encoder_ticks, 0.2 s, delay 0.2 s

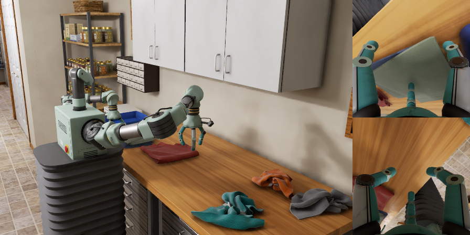R joints 134 65 -115 101 -115 127 -11, 421 -407 210, 0 0 -100, -100 0 0, 74, tips 0 -45 146, 39 22 146, -39 22 147. L joints 77 81 -72 113 -118 110 86, 381 419 44, 0 -15 -99, 0 99 -15, 142, tips 0 80 147, 71 -41 146, -71 -41 146. Torso joints 391. Base. Camera -452 -1593 765, 53 80 -28, 84 -55 1
3571,2788,743,3198,741,3494,1924,74,0,-45,146,39,22,146,-39,22,147,2919,2971,1229,3332,702,3299,3029,142,0,80,147,71,-41,146,-71,-41,146,391,0,0,2048

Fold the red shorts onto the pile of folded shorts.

3572,2789,743,3199,741,3494,1925,74,0,-45,146,39,22,146,-39,22,147,2924,2956,1228,3301,695,3308,3009,142,0,82,147,71,-41,146,-71,-41,146,391,0,0,2048
